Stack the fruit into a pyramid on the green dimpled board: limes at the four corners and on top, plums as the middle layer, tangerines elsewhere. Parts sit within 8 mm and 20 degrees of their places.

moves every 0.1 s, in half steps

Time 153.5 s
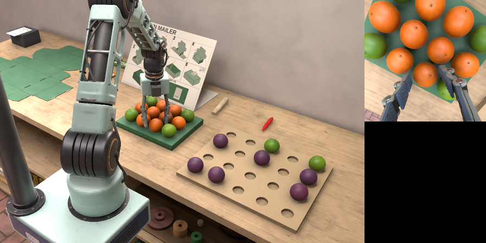C534 R477690536500600500598500518062e458562472

R519436474500510500500
R524450463499520499500
R526468458499530499505
R526484458499534499500
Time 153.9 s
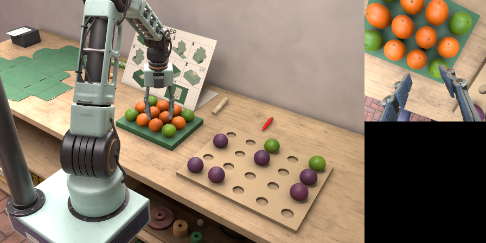C534 R482679529500600500600500503065e458555463

R527490460497534497500
R528494458497534497500
R526496458497534497500
R527498457499534499500
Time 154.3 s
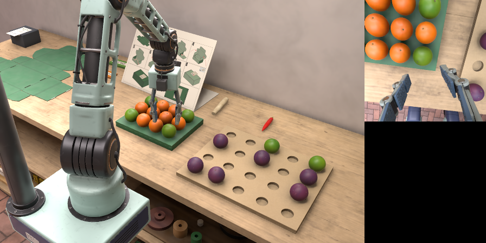C534 R488677519502600498597498476067e457552458

R527500457499534499500
R528500458497532497500
R527500460497532497500
R526504458497534497500
